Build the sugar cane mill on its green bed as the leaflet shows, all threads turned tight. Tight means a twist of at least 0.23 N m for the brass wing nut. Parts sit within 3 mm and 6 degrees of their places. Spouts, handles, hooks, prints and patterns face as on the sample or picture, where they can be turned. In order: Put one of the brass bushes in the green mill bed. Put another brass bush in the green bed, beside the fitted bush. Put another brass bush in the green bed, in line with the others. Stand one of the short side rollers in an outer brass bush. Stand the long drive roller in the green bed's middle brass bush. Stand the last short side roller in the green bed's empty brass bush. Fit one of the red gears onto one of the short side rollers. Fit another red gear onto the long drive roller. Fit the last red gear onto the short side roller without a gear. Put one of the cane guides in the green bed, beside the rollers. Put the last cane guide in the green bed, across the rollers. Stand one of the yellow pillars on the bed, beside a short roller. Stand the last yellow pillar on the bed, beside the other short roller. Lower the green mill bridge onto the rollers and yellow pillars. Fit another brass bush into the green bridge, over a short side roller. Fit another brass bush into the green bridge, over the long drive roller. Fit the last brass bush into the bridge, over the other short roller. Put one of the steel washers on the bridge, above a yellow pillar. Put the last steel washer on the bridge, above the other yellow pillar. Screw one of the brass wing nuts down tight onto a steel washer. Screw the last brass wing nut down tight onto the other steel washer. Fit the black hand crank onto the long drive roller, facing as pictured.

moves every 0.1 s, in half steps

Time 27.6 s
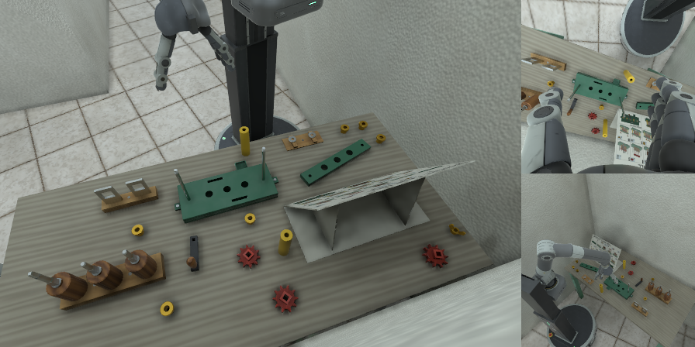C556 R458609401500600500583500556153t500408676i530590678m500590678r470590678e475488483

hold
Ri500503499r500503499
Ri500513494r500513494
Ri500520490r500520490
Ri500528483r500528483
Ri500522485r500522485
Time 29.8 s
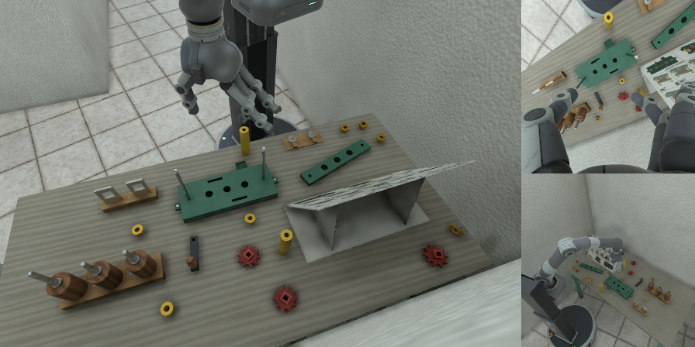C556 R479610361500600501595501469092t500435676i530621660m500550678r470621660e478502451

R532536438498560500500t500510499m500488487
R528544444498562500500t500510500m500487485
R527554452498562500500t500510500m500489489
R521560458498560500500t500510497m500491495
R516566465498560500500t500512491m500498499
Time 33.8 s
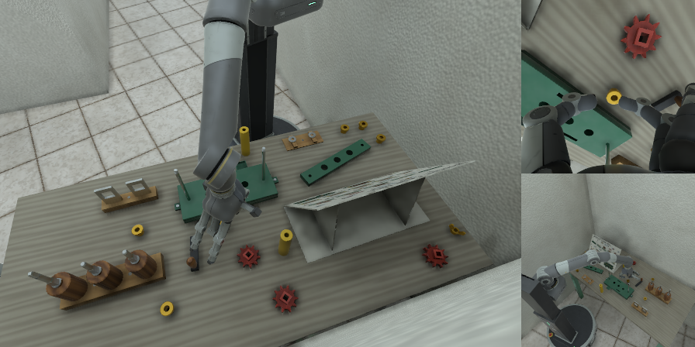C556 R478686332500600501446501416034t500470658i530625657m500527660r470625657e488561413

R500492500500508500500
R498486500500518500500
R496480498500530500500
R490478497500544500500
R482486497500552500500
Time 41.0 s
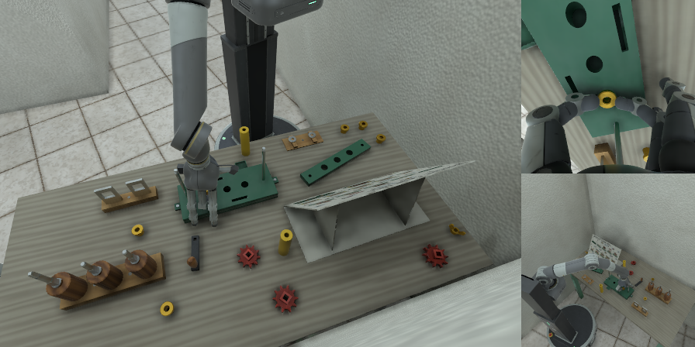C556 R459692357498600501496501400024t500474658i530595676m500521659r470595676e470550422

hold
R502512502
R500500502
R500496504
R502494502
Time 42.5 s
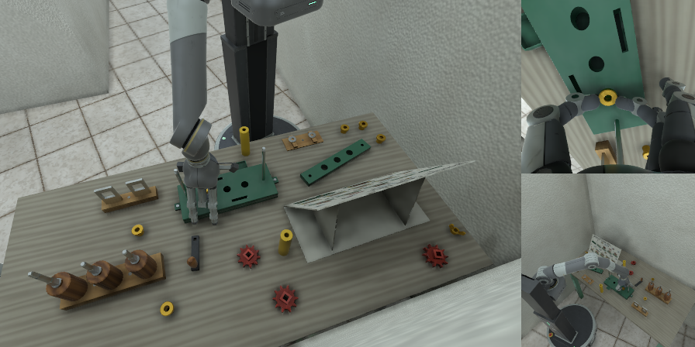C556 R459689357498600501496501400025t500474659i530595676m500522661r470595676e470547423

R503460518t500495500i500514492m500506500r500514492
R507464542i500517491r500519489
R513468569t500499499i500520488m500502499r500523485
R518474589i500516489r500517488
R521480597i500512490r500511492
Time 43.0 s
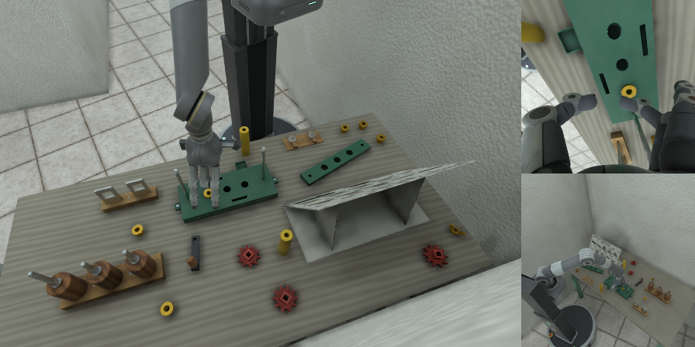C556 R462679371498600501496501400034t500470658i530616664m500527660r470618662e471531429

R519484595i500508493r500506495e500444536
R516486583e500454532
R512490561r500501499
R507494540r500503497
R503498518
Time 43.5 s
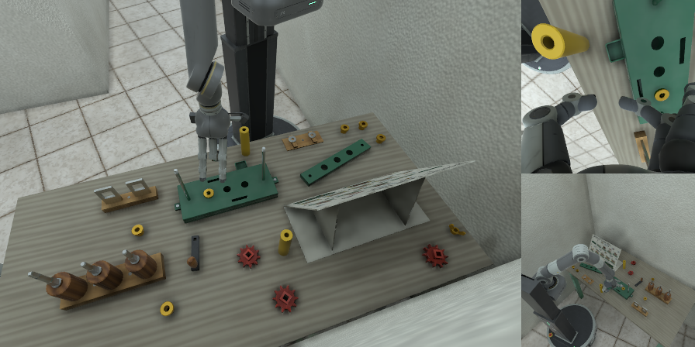C556 R466676391498600501496501400034t500470658i530624657m500527660r470622659e472519437

hold
R500500500
Rr500504496
hold
B500500494
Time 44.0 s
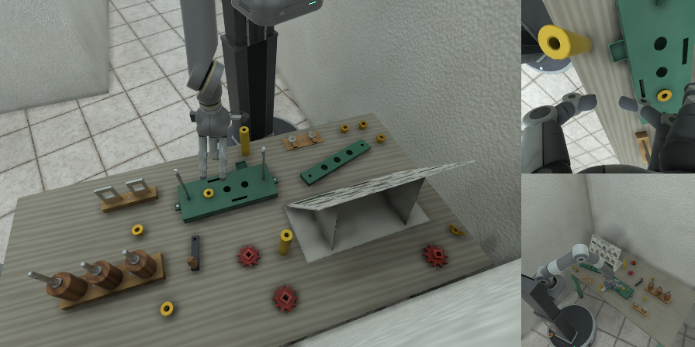C556 R466676392498600501496501400034t500470658i530624657m500527660r470622659e472519437

B500500482
B500500469
B500500458
R498500500 B500500448
B500500440
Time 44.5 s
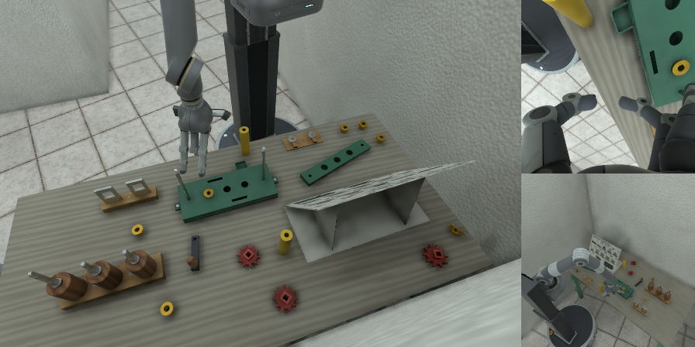C556 R450676397498600502483501401034t500470658i530624657m500527660r470622659e462519441

R498500502 B500500433
B500500428
B500500425
B500500425
B500500426
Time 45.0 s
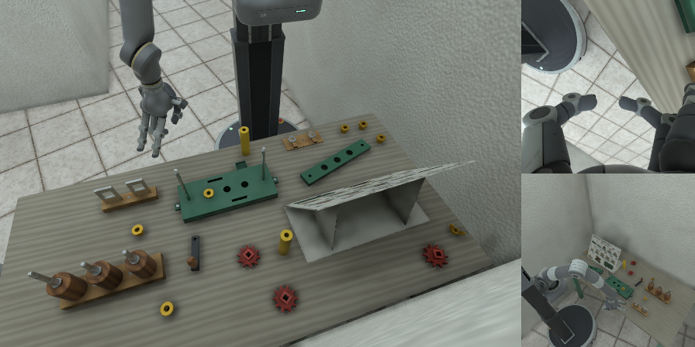C556 R422676414499600502459501409034t500470658i530624657m500527660r470622659e442519456

B500500430
B500500436
B500500443
B500500452
B500500462
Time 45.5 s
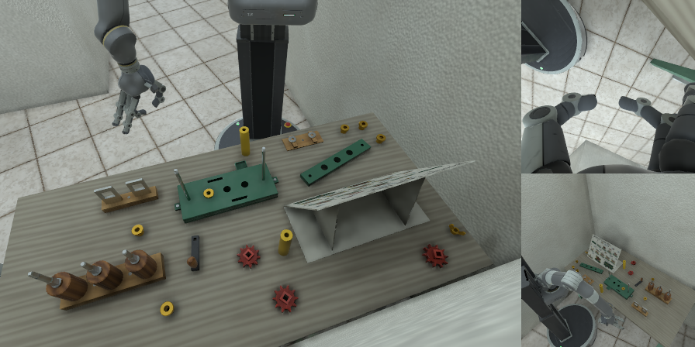C556 R398676437500600502438501421034t500470658i530624657m500527660r470622659e429519472

B500500474
R501500499 B500500486
R502500496 B502500493
B509500488
B520500476
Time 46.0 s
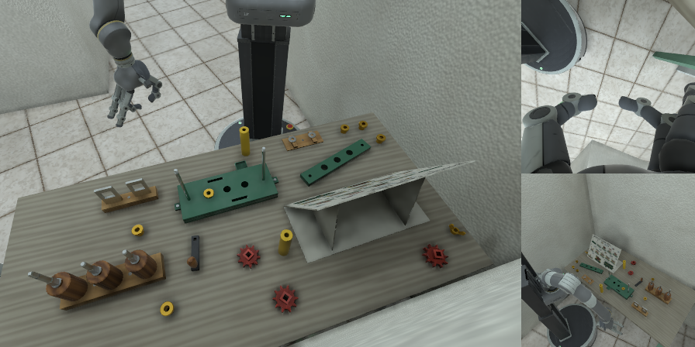C556 R392676444500600502432501427034t500470658i530624657m500527660r470622659e426519475

R499500499 B530499462
R499500499 B539498450
B546498442
R499500502 B551497436
B555496429
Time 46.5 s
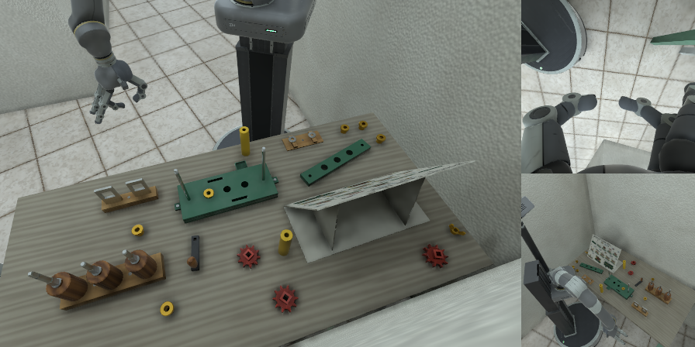C556 R375676446500600502419501441034t500470658i530624657m500527660r470622659e414519469

B558496427
B558496428
B557496429
B553497434
B547497441
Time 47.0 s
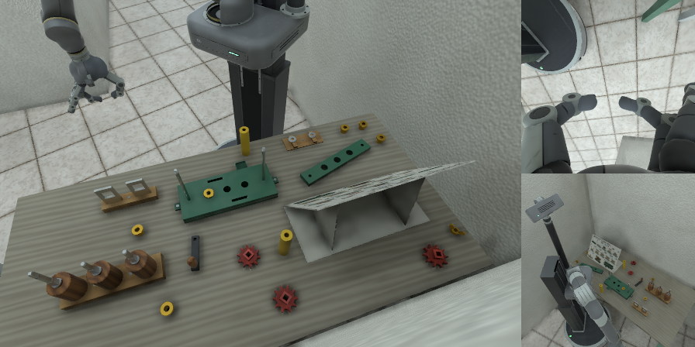C556 R353676453501600502406502466034t500470658i530624657m500527660r470622659e397519465

B540498448
B532498460
B523499472
R502500500 B512499485
R502500498
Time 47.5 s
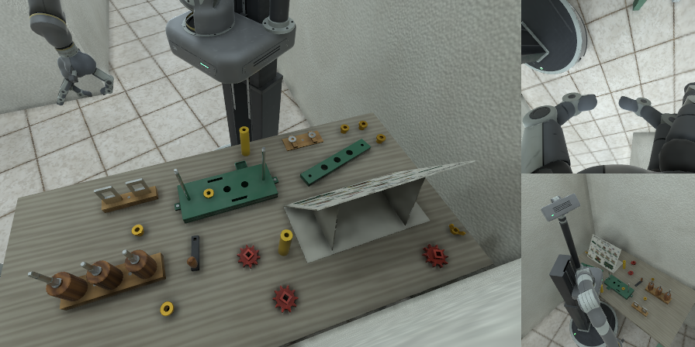C556 R342676459501600502402502479034t500470658i530624657m500527660r470622659e387519464

R502498498
hold
hold
hold
hold
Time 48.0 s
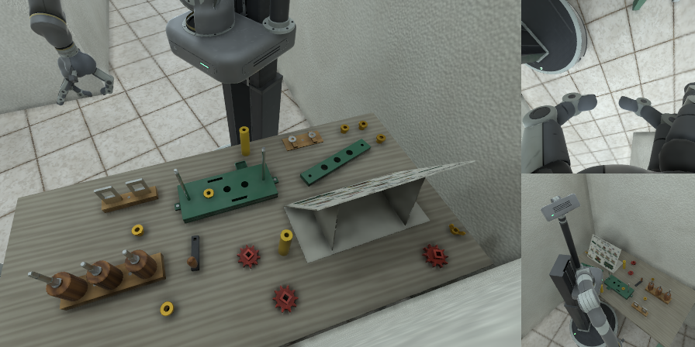C556 R342676459501600502402501479034t500470658i530624657m500527660r470622659e388519464

R506492489
R513486474
R523484451500498500500
R535486429500496500500
R542490414500496500500
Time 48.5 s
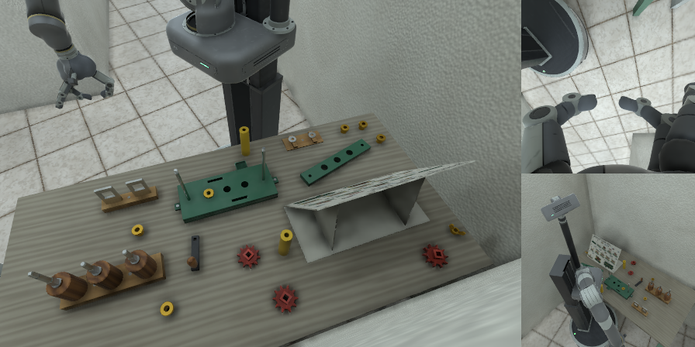C556 R347673449501600502402501478034t500470658i530624657m500527660r470622659e389515457

R545492409500496500500
R546494407500496500500
R546494407500494500500
R546496405498494500500
R548496405498494500500
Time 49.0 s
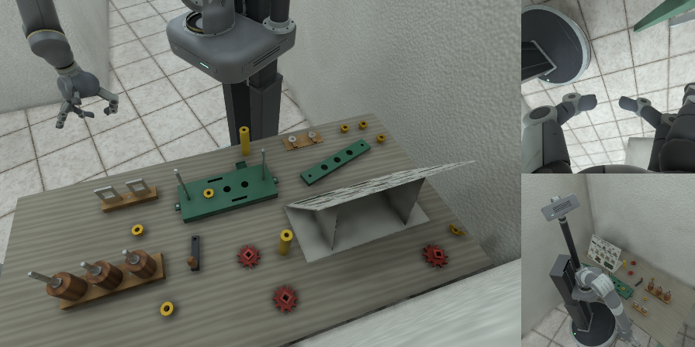C556 R360671423500600502404501473034t500470658i530624657m500527660r470622659e393510437

R548498407500494498500
R546496407500494498500
R548496405498494500500
R548498405498494500500
R546498407500494500500e523500443
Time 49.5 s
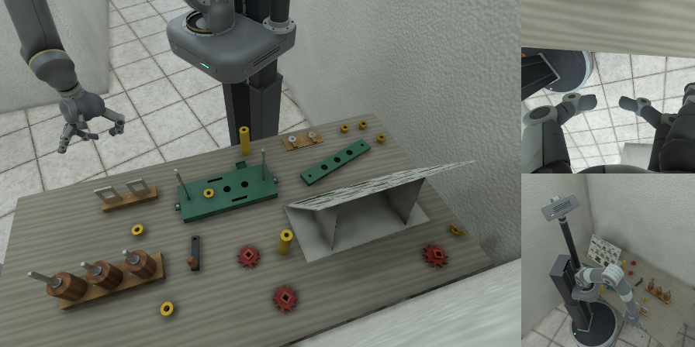C556 R373670397501600501405501468034t500470658i530624657m500527660r470622659e399508418

R546498407500492500500e524502446
R546496407498492500500e527502444
R548496407498494500500
R548498405498494500500
R546500405500494500500
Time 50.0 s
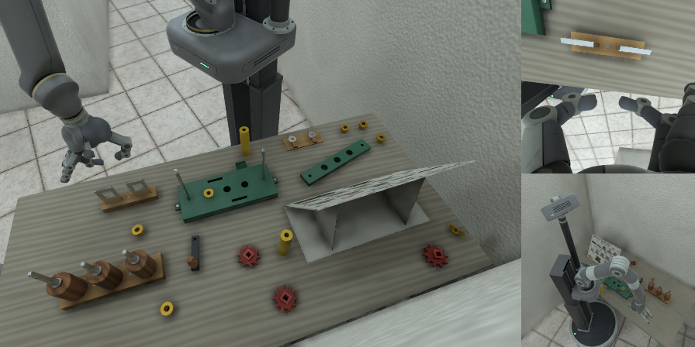C556 R386669370500600501407501462034t500470658i530624657m500527660r470622659e407509402

R546502407500494500500
R546504407498494500500
R546508407498494500500
R546514407498494500500
R545524409
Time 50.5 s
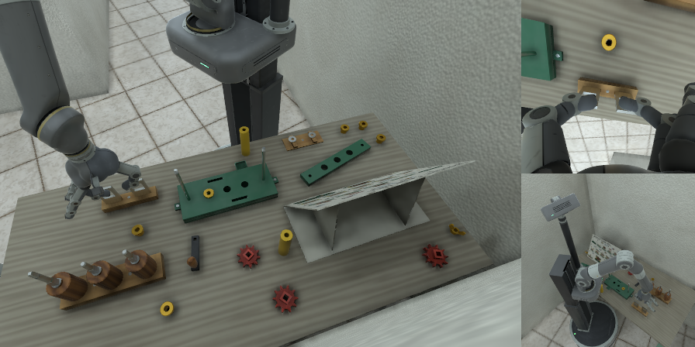C556 R398671347501600501409501458034t500470658i530624657m500527660r470622659e415514386

R542532414498496500500
R535546431500496500500
R526556450498496500500
R513550472
R504534491e495528485
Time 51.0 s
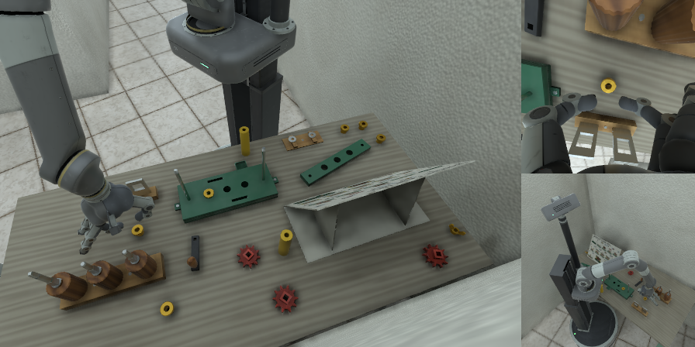C556 R408683328501600501411502454034t500470658i530624657m500527660r470622659e419528372

R500516500e495514495
Re498504500
hold
R498500500
hold
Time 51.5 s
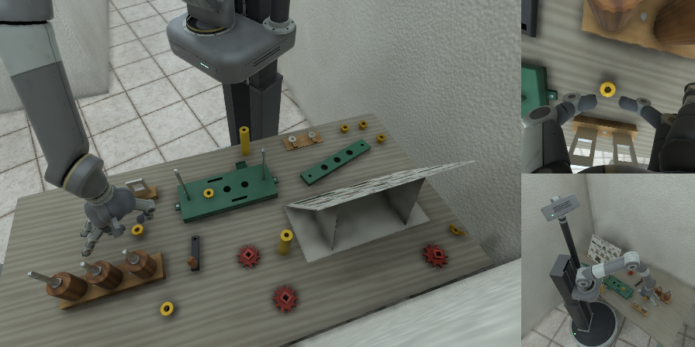C556 R407686327501600500411501454034t500470658i530624657m500527660r470622659e418529372

R500500500
hold
hold
R500508500
R500516498502498502500
R500526498
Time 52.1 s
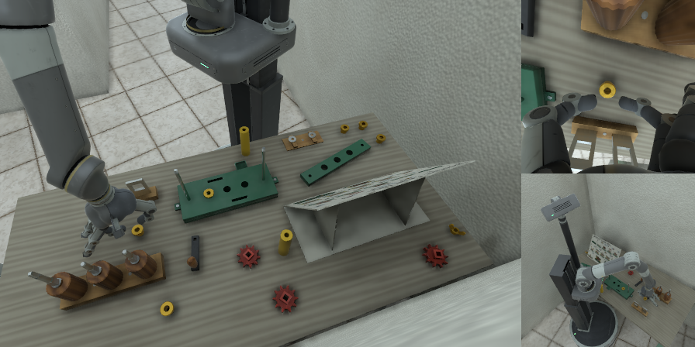C556 R407688327500600500411501454034t500470658i530624657m500527660r470622659e419531371

R502532498500500500500
R500528500
R500518500t500504500m500496500r500503498
R500510500t500512500m500488500
Rt500501500m500498500r500501498
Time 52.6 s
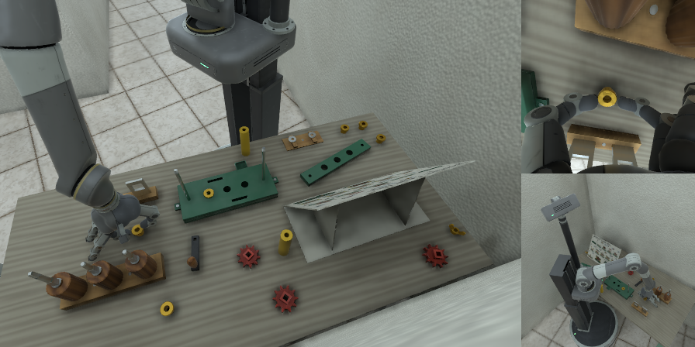C556 R408694327500600501411501454027t500474658i530624657m500523660r470623658e418536368

Rm500498500r500501499
Rt500500498i500499501m500496497r500500501
Rt500503498i500494505m500492497r500496504
Rt500506498i500493506m500490496r500493506
R500500500i500492506r500490508
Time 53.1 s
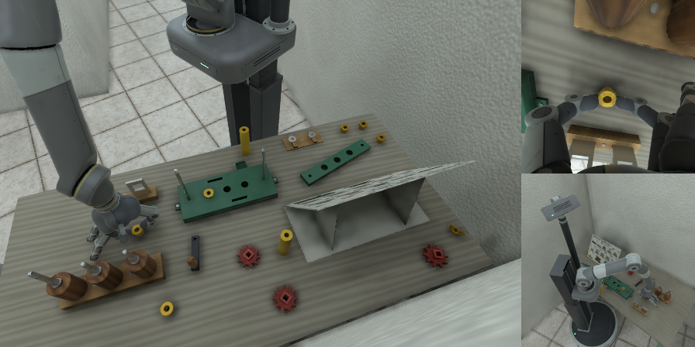C556 R408694327500600500411501454026t500473658i530620661m500522660r470619662e418536368

Ri500492506m500490496r500492506
R502502500t500507497i500492506r500495504
Ri500492505r500498501
Rt500506497i500492505r500499500
Ri500492505m500489495
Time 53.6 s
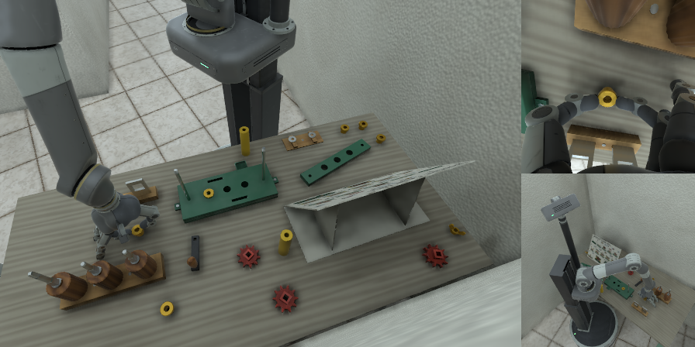C556 R408694327500600500411501454026t500473658i530609669m500522660r470608670e418536368

Ri500492505r500495503
Ri500492504r500493504
R500496500
R502482500i500495502r500496502
R511468504i500496502r500496502
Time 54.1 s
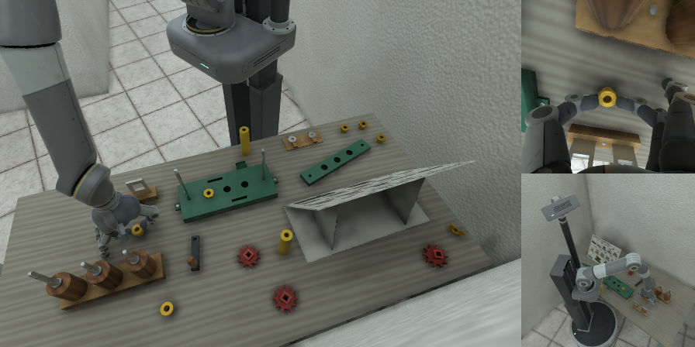C556 R408694327500600501411501454026t500473658i530598675m500522660r470602674e419535368

R531462510500498500500
R554458514500496500500
R578454518500494500500r500498501
R591454523500494500500
R597456526502492500500
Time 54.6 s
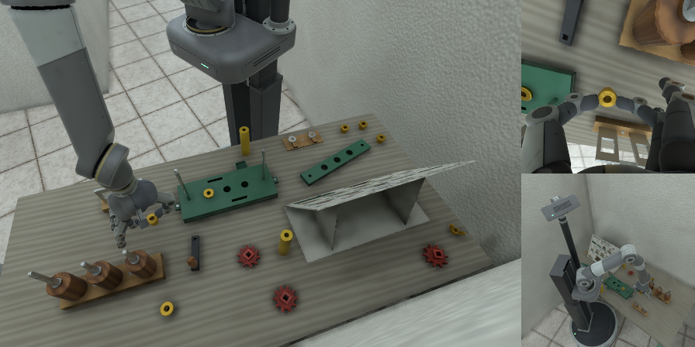C556 R422682331500600500413500451026t500473658i530594677m500522660r470598675e430521371

R596460530502484500500e557454513
R595464538500470500500e550456517
R587476547500456498500e546466513
R580492549502444498500e544480506
R572504550502438498500e541490499
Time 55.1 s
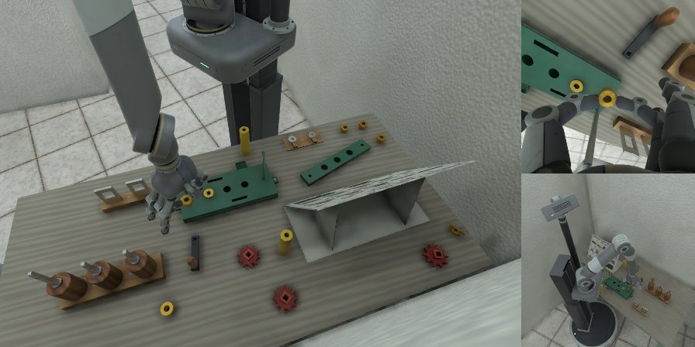C556 R447673341500600500430500429026t500473658i530594677m500522660r470598675e446511374

R566510549500436500500e546496494
R564514550500436500500e553500489
R564518552500438498500
R560518550502442498500
R553516544502446500500
